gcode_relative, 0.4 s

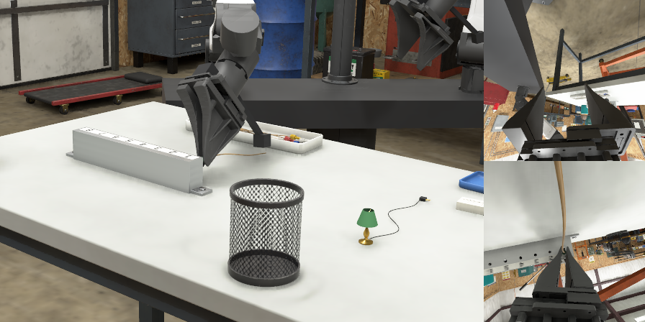R 708 -392 34, 70 -48 -53, 68 68 28, 8. L 269 68 110, 4 -62 -78, 97 21 -13, 75. Camera 1857 -494 389, -95 13 -30, 13 99 3

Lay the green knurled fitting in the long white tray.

T1 G91 G1 X-4.9 Y6.6 Z5.7 A2.0 B2.6 C3.9 S2.9
